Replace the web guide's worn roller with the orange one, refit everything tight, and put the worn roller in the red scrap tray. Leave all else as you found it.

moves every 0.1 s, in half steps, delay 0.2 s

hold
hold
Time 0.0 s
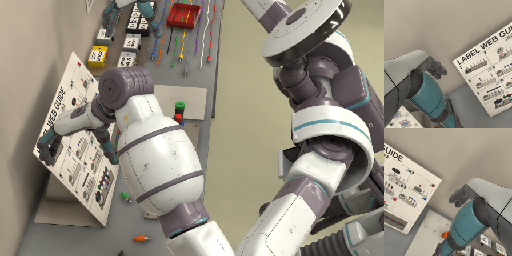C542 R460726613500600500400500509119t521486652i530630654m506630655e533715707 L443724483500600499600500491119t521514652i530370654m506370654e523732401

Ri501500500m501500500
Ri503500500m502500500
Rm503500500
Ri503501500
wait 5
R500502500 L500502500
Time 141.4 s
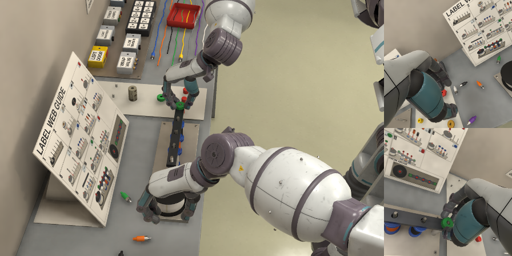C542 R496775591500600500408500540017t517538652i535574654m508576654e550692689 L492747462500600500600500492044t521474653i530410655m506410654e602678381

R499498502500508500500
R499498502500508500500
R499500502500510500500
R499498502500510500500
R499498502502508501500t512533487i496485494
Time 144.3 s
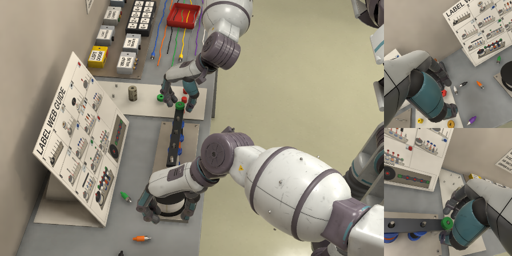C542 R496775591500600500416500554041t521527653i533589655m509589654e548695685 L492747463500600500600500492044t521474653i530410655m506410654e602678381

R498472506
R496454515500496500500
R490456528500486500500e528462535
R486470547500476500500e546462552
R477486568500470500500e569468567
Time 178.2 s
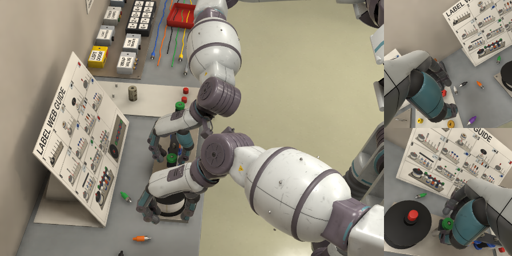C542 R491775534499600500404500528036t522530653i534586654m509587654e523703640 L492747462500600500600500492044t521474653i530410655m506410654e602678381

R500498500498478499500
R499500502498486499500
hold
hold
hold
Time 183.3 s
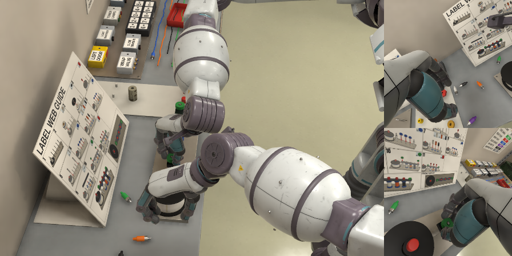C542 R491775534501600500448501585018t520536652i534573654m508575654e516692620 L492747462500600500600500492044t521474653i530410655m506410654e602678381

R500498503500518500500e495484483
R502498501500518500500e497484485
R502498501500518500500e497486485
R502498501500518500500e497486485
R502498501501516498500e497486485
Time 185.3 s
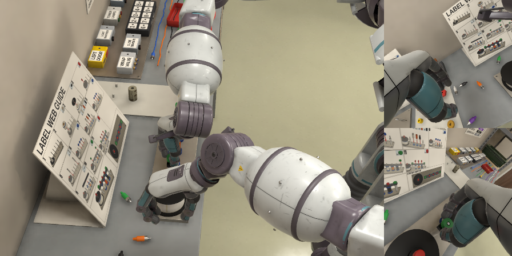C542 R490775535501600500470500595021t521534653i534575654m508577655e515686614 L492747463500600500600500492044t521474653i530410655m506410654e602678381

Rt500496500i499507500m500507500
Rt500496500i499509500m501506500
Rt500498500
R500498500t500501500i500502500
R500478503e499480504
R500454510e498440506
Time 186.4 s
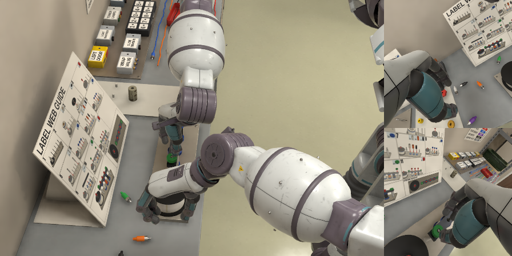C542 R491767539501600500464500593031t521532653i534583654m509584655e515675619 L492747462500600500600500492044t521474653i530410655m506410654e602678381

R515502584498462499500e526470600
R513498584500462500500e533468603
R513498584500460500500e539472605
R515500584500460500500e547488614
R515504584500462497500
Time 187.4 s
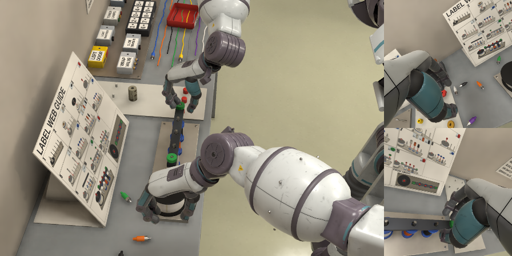C542 R498766581501600500412501548031t521532653i534583654m509584655e535662671 L492747463500600500600500492044t521474653i530410655m506410654e602678381

R509506553498460499500e581512587
R508514547498466499500e577530576
R507524546497474500500e573544568
R507548546497484500500e559552552
R505568542e543560536
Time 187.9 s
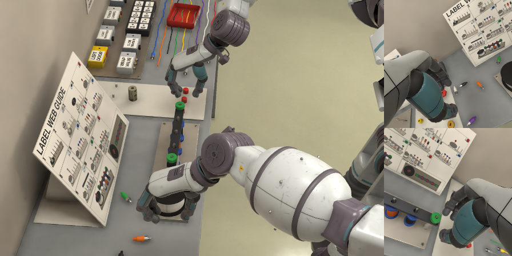C542 R501767597501600500401501516031t521532653i534583654m509584655e555663694 L492747463500600500600500492044t521474653i530410655m506410654e603678381

R504572531e528568522
R502564517500500500500e514560511
R501540506
R498514499
hold
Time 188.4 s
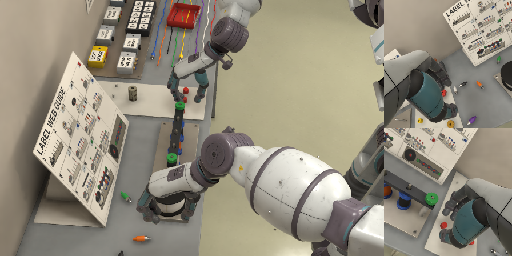C542 R503783606501600500400501508031t521532653i534583654m509584655e565678703 L492747463500600500600500492044t521474653i530410655m506410654e602678381

hold
R486512512
R471526523
R471542523
R479546514e492518494
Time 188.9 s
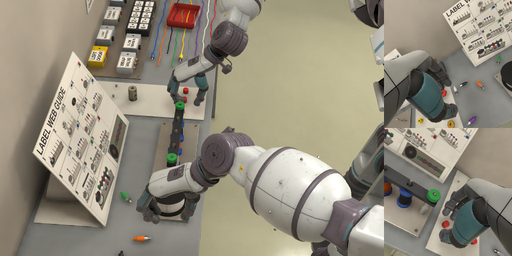C542 R502785607501600500400501508031t521532653i534583654m509584655e565679703 L492747462500600500600500492044t521474653i530410655m506410654e602678381

R491542505e491518493
R496528502e494514495
R500516500
hold
hold
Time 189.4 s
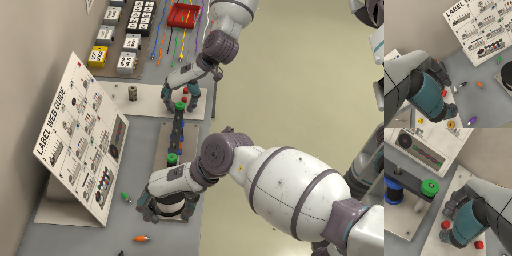C542 R497795610501600500400501508031t521532653i534583654m509584655e563683701 L492747463500600500600500492044t521474653i530410655m506410654e602678381

hold
Rt500501500m500498500
Rt500504500i500496500m500495500
Rt500504500m500495500
Rt500504500m500495500
Rt500504500i500496500m500495500
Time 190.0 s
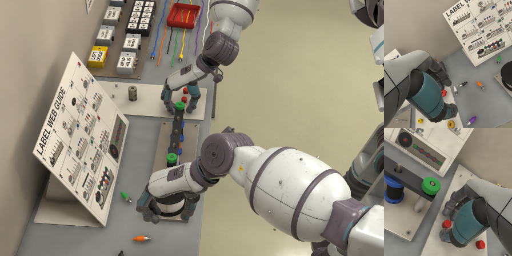C542 R497796610501600500400501508026t522534653i534581654m509581655e563684701 L492747462500600500600500492044t521474653i530410655m506410654e602678381

Rm500495500
Rt500504500i500496500m500494499
Rt500504500i500496500m500494499
Ri500496500m500495500
Rt500499500i500496500m500501500
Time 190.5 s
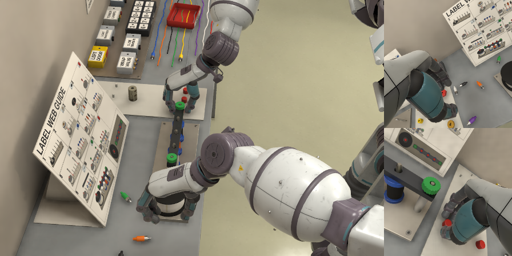C542 R497796610501600500400501508015t522539653i534576654m509573654e563684701 L492747463500600500600500492044t521474653i530410655m506410654e602678381

R500502500i500496501
Ri500496501
Ri500495500
Rt500505499i499498499m500498500
Rt501512497i499495497m500495498
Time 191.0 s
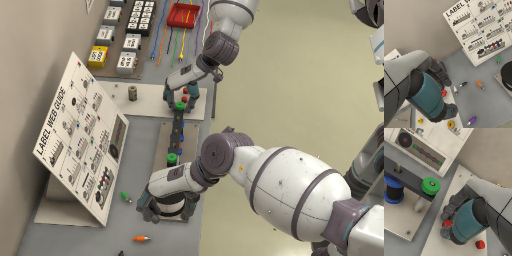C542 R497796610500600500400500508013t522538653i534570656m509573654e563684701 L492747463500600500600500492044t521474653i530410655m506410654e602678381

Rt501518495i498493496m499492497
Rt501517495i498492497
R500496500m499492496
R500488500
R500468500
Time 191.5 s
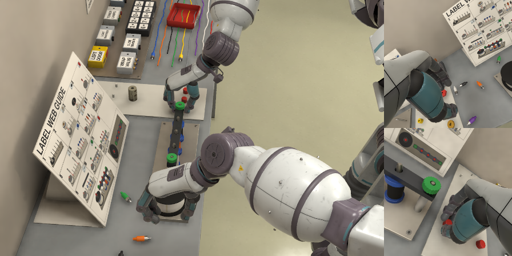C542 R497796610501600500400501508008t522542653i533569654m508572654e563684701 L492747462500600500600500492044t521474653i530410655m506410654e602678381

R500448500m500492497e511470509
R500426497e511458509
R499416489e508452506
R497416475e495456496
R495420458e480460484
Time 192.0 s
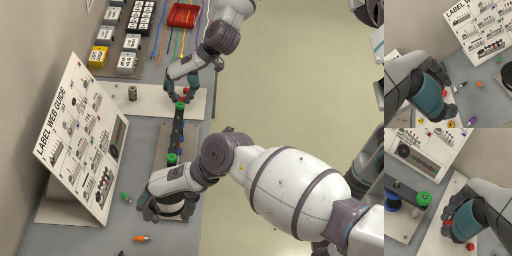C542 R497784610500600500400500509008t522542653i533569654m509572654e566679703 L492747463500600500600500492044t521474653i530410655m506410654e602678381

R495438435e453468466
R493452415e433476447
R491474399e416488429
R489486389e411496416
R491498386e411504406
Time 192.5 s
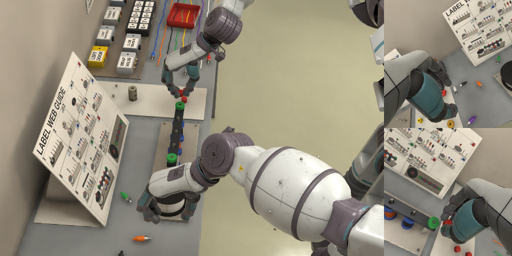C542 R496767595500600499400500509008t522542653i533569654m509572654e558670697 L492747463500600500600500492044t521474653i530410655m506410654e602678381

R490500387e416508403
R490498387e423508401
R491500389e430510399
R494500395e440510404
R494502408e453510414
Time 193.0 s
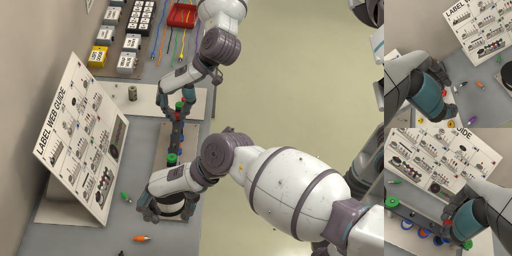C542 R493766565501600500400501509008t522542653i533569654m509572654e536670674 L492747463500600500600500492044t521474653i530410655m506410654e602678381

R496516438t500515495i499494498
R496524466
R499520489
hold
hold
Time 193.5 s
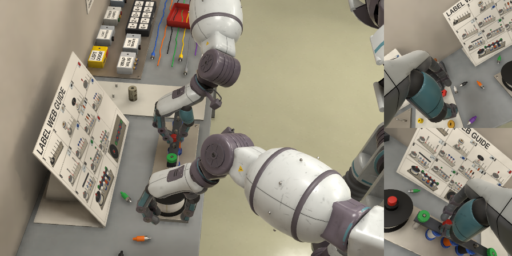C542 R492770548501600500400501509008t522542653i534569654m509572654e525674655 L492747462500600500600500492044t521474653i530410655m506410654e602678381

hold
R501502498t499516494i499493497m499490495
R501504498t500518494i498492497m499489495
R502506497
R502508497
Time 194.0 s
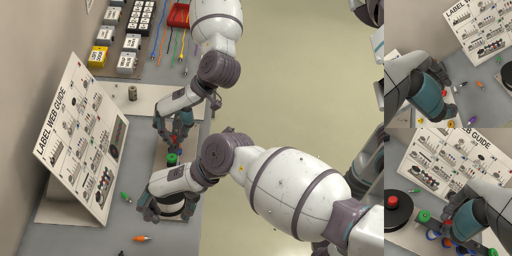C542 R492770548501600499400501509007t522543652i534568654m508572654e525675655 L492747462500600500600500492044t521474653i530410655m506410654e602678381

R501510498
R500510500
R500510500
R500510500
R500512500
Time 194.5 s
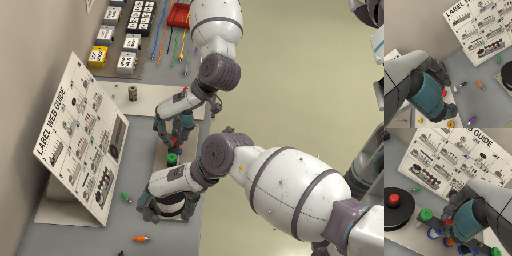C542 R492772547501600499400501509007t522543652i533568654m508572654e525676654 L492747463500600500600500492044t521474653i530410655m506410654e602678381

R500512500
R501510498
R501510498e498500493
R500512500
R500514500
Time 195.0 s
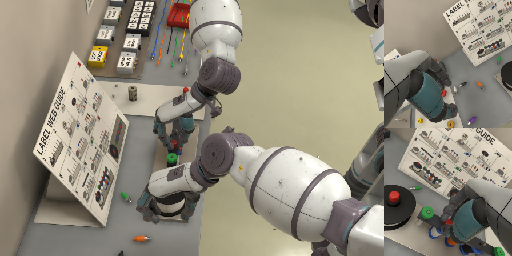C542 R492775548501600499400501509007t521543652i533568654m508572654e525678654 L492747463500600500600500492044t521474653i530410655m506410654e602678381

R500516500t499518494i499494498m500489495
hold
hold
hold
R500508500
R500504500
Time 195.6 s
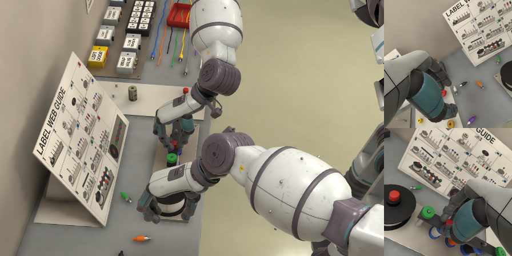C542 R492775548500600499400500509006t521543652i533567654m508572653e525678653 L492747463500600500600500492044t521474653i530410655m506410654e602678381

R501500498
R501496498500500500500
hold
hold
hold
R500498500
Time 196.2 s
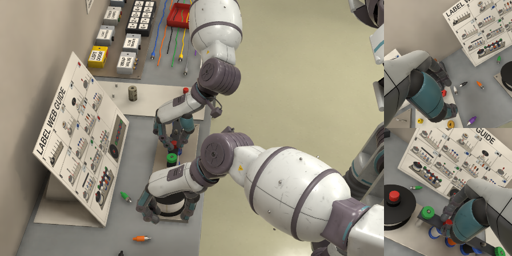C542 R492775548500600500400500509007t521543652i533567654m508572654e524678654 L492747463500600500600500492044t521474653i530410655m506410654e602678381

Rt499514496i499496499m500491496
Rt500505499i500499500m500497499
Rt500499500i500500499m500501500
Ri500500499
Ri500501500
Rt500500499m500501499
Rt500498499i499503500m500503499
Rt500493500i500510500m500507500
Rt500490500i500516499m500510500
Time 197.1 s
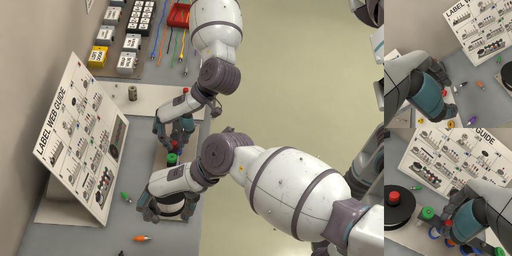C542 R492775548500600500400500509012t521540652i534570654m509575654e525678654 L492747463500600500600500492044t521474653i530410655m506410654e602678381

Rt500493501i500512500m500507501
Rt500498501i500505501
Ri500500501
R500496500m500499500
R502476507
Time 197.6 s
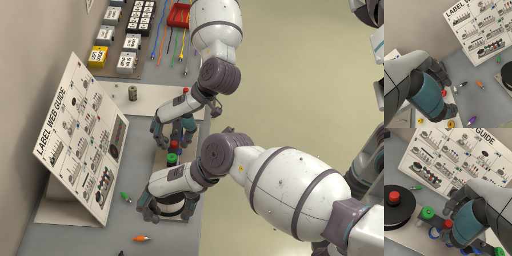C542 R492775548500600500400500509033t521532653i534584655m509585655e525678654 L492747463500600500600500492044t521474653i530410655m506410654e602678381

R505456517e509466520
R508456547e524462547
R514470580e540470575
R518488603e555484595
R519496612e566488601
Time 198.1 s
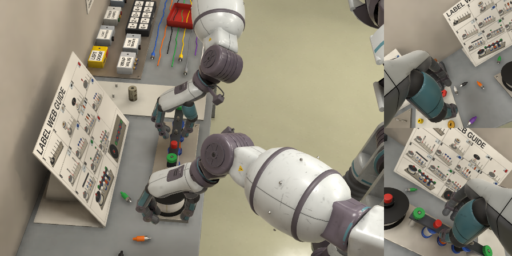C542 R493767554500600500400500509031t521532653i534584655m509584654e527673658 L492747462500600501600500492044t521474653i530410655m506410654e602678381

R517498613e574490600
R519500612e581492597
R521500611e588494595
R520498610e594494590
R519500612e600496587
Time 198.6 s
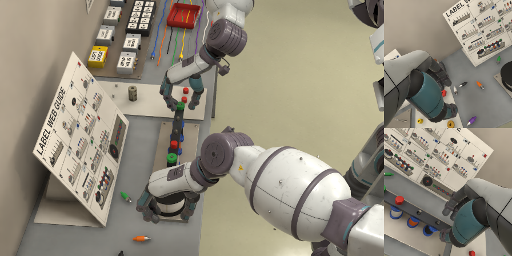C542 R498766582500600500400500508031t521532653i534584655m509584654e544670684 L492747463500600500600500492044t521474653i530410655m506410654e602678381

R519502612e604502578
R518518603e597512567
R515534591502502501500e585516554
R511558570e557526535
R507570549e532532520
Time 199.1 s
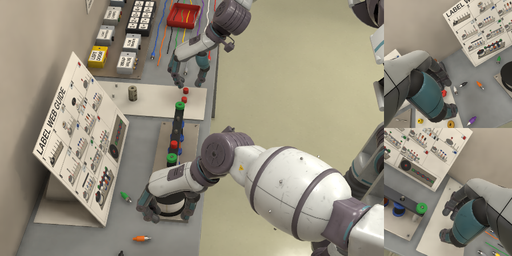C542 R503768610500600500400500509031t521532653i534584655m509584654e570669706 L492747463500600500600500492044t521474653i530410655m506410654e603678381

R503572525500500500500e515544510
R501558511e509550505
R499530502e506532502
R502514501
hold
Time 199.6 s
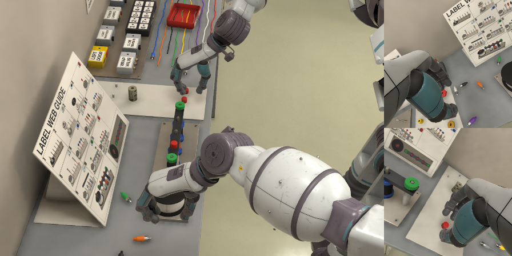C542 R505784620500600501400500509031t521532653i534584655m509584654e579679711 L492747462500600500600500492044t521474653i530410655m506410654e602678381

hold
hold
hold
R498498499
R498498499
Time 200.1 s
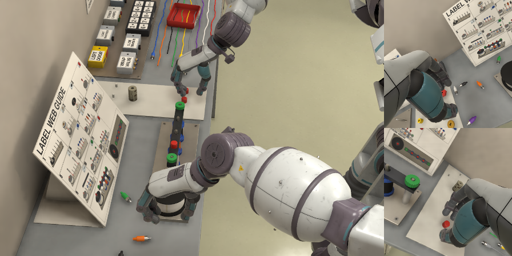C542 R505784620500600501400500509031t521532653i534584655m509584654e579681711 L492747462500600500600500492044t521474653i530410655m506410654e602678381

hold
hold
R484514513
R470528525
R469542526
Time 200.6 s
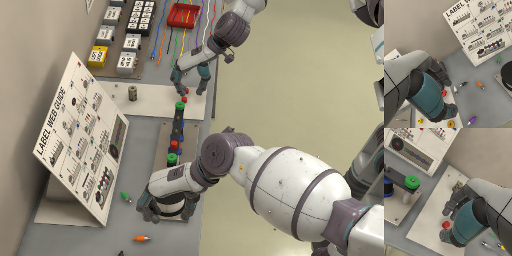C542 R504784620500600500400499509031t521532653i534584655m509584654e579681711 L492747462500600500600500492044t521474653i530410655m506410654e602678381

R478546518
R490544510e489516494
R498532503e491510495
R502516501
hold
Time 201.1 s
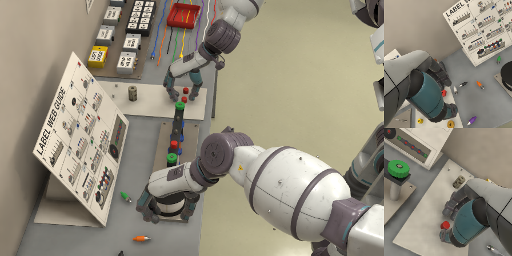C542 R499795624500600500400500509031t521532653i534584655m509584654e577684710 L492747463500600500600500492044t521474653i530410655m506410654e602678381

R500502500
R500502500
Rt500502500i500498500m500498500
R500504500t500505500i500494500m500495500
hold
Rt501506500i500494500m500495500
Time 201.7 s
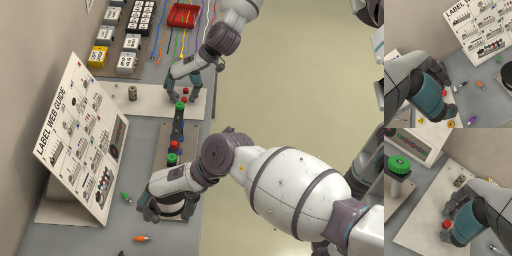C542 R499796624500600500400500509030t521533653i534583655m509583654e577685710 L492747463500600500600500492044t521474653i530410655m506410654e602678381

Rt501507500i500494500m500495500
Rt501507499i500494500m500495500
R497506500t501509499i500494500m500495500
Rt501510499i500494500m500495500
Ri500494500m500495500
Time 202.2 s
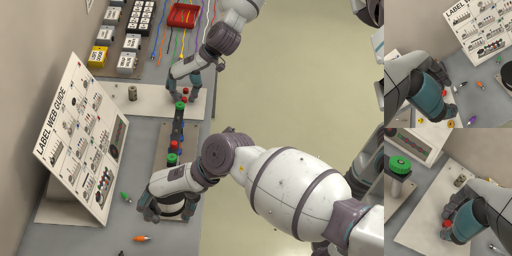C542 R499796624500600500400500509019t521535654i534574655m509575655e577685710 L492747462500600500600500492044t521474653i530410655m506410654e602678381

Rt501511499i500494500m500495500
Rt501507498m500495499
Rt502514496i499496498m500498498
R496506502t502521494i498494497m500496497
R497502500t503527492i498493496m500494496
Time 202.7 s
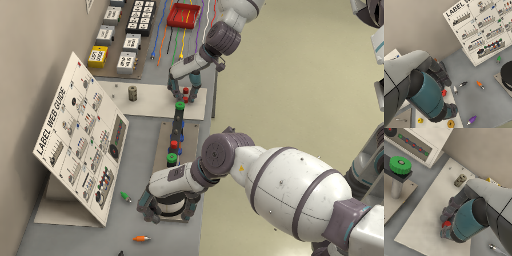C542 R499796624500600500400500509011t520536655i534566656m509569655e577685709 L492747462500600500600500492044t521474653i530410655m506410654e602678381

R497494500t503524493
R500472500i498491496m499491496
R500448500t502520494
R501426496e515464510
R500416490e509458507
